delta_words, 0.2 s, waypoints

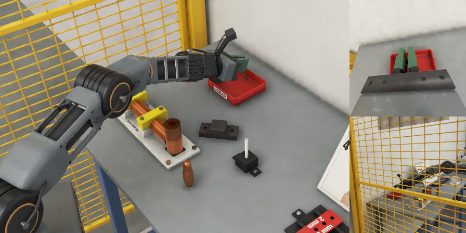R 107 878 1224, 76 38 53, 57 -1 -82, 7. Base. Camera 956, -6 65 76, 100 9 0

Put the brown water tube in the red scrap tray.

R down 6 open 15 B501500500
